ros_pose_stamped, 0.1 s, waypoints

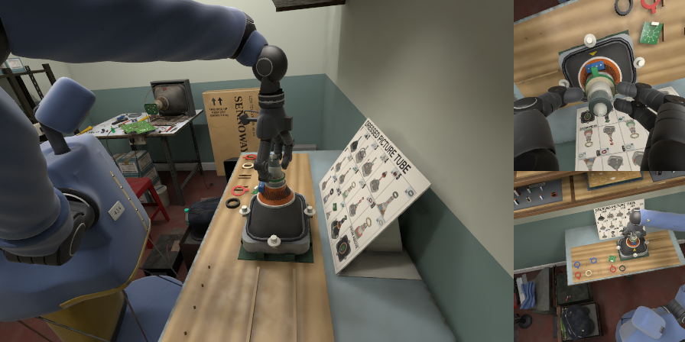R 668 -237 210, -1 0 -100, 61 80 0, 49, tips 0 -37 160, 15 35 161, -15 35 161. Base. Camera 546 -787 522, 12 87 -48, 98 -18 -8
pose: {position: {x: 0.6678, y: -0.2367, z: 0.2096}, orientation: {x: -0.319, y: -0.948, z: 0.000, w: 0.004}}
gripper: {position: 0.0489}
thumb: {thumb_x: 0.0000, thumb_y: -0.0366, thumb_z: 0.1603}
index: {index_x: 0.0152, index_y: 0.0349, index_z: 0.1611}
middle: {middle_x: -0.0152, middle_y: 0.0347, middle_z: 0.1611}
base: {forward: 0.0000, left: 0.0000, turn_left: 0.000}

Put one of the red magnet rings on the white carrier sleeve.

pose: {position: {x: 0.6589, y: -0.2300, z: 0.2196}, orientation: {x: -0.319, y: -0.948, z: 0.001, w: 0.004}}
gripper: {position: 0.0492}
thumb: {thumb_x: 0.0000, thumb_y: -0.0360, thumb_z: 0.1595}
index: {index_x: 0.0152, index_y: 0.0352, index_z: 0.1612}
middle: {middle_x: -0.0152, middle_y: 0.0351, middle_z: 0.1612}
base: {forward: 0.0000, left: -0.0001, turn_left: -0.001}
